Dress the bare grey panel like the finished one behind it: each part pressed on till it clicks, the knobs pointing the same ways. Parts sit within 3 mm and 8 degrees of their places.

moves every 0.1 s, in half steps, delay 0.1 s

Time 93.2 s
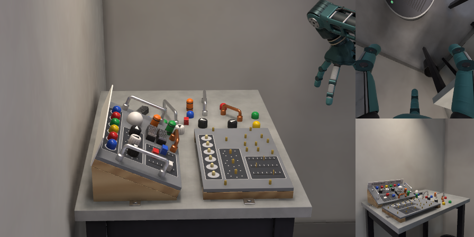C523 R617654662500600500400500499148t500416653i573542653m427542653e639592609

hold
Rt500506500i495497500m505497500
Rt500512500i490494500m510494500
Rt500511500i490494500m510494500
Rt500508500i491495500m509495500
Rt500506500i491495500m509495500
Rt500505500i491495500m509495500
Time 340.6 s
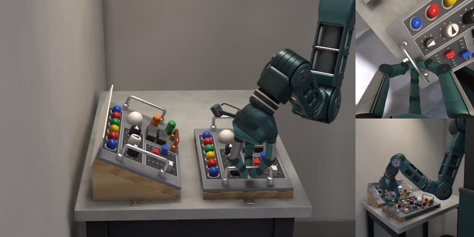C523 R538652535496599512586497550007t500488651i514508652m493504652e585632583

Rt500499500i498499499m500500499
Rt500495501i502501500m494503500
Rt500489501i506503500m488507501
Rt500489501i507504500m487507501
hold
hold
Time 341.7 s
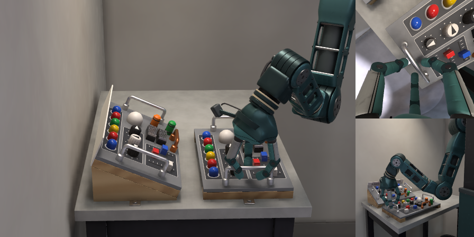C523 R538652535496599512586498550032t500476653i521512652m479512653e585632583

R500480500
R500474500
R500472500
R500482500
hold
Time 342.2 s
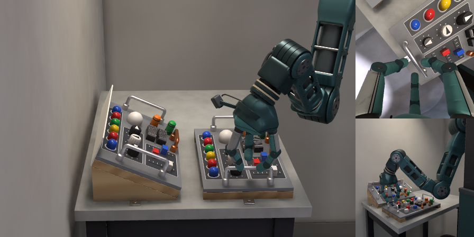C523 R538646535495599512587498550032t500476653i521512652m479512653e583631581

hold
R500496502498500498500t500504500i498499500m503498500
R498494502493500497500t500506500i496497500m505497500
R499496504493500497500t500506500
R499500504493500497500t500506500i495497500m505497500
R499502504493502497500t500506500i495497500m505497500
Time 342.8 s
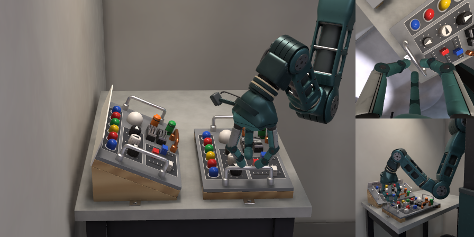C523 R538646536497600509586498550021t500482653i517510653m483510653e583631582

R499502504493500497500t500506500i495497500m505497500
R501502504494500499500t500506500i495497500m505497500
R501502504494500499500t500506500i495497500m505497500
R499502504493500497500t500506500i495497500m505497500
R499502504493500497500t500505500i495497500m505497500
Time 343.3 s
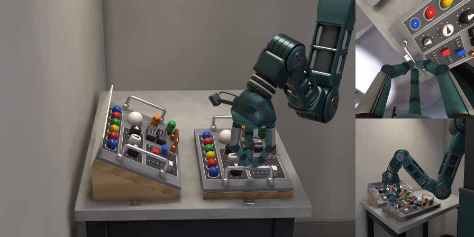C523 R538646537499600502587500550004t500491653i510506653m491505653e583632585

R498508502i495497499m505497499
R500514502t500505497i495497497m506497497
R500522502t500506497i494497497m507496496
R502530502t500521487i475486481m525485481
R500530502t500534473i461477459m539477459
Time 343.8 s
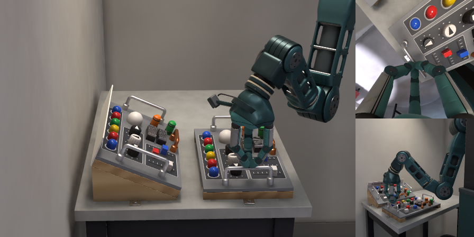C523 R538648537499600499587502550000t500494653i507504653m493504653e584632587

Rt500542462i455474442m545474442
Rt500539467i457475450m542475450
Rt500536471i460477456m540477456
R501524506t500535471
R501506506t500521483i472484473m528484473
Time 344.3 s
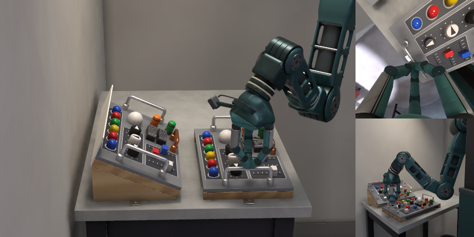C523 R538648537498600498586502550000t500495652i506503652m495503652e584632587

R501486504t500492497i502501495m498501495
R500462502496502503500t500470501i525514501m475514501
R500444500489502508500t500470502i527516502m473516502
R500428498486502513500t500478502
R497418495484502513500
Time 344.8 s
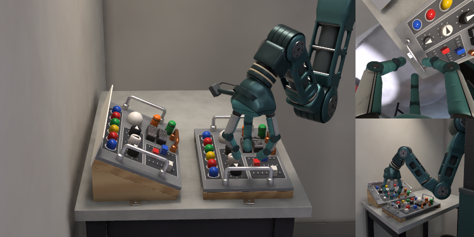C523 R537637537494600493587509549052t500464653i530517652m471517652e582631583

R496430493486502511500t500497500
R497450495489502508500
R498476498495502505500
R500496500
hold
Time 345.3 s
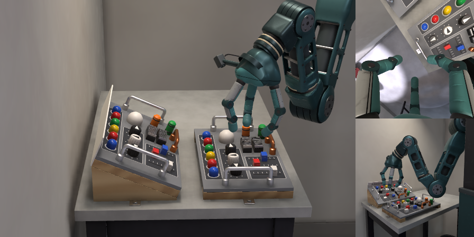C523 R536625536487598485587519546060t500462653i533519652m467519652e579629579

R500502500
hold
hold
hold
hold
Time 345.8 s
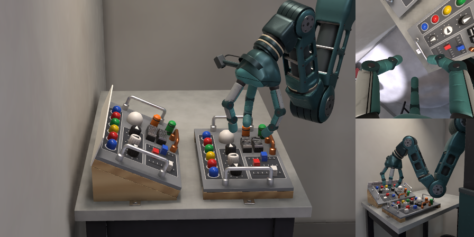C523 R536626535487598485587519546060t500462653i533519652m467519652e579629579

hold
hold
hold
hold
hold
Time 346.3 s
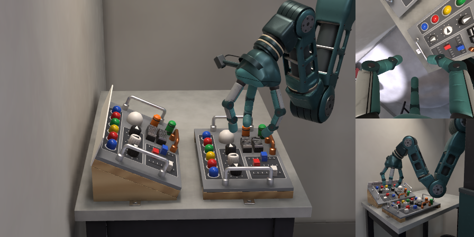C523 R536626535487598485587519546060t500462653i533519652m467519652e579629579

done
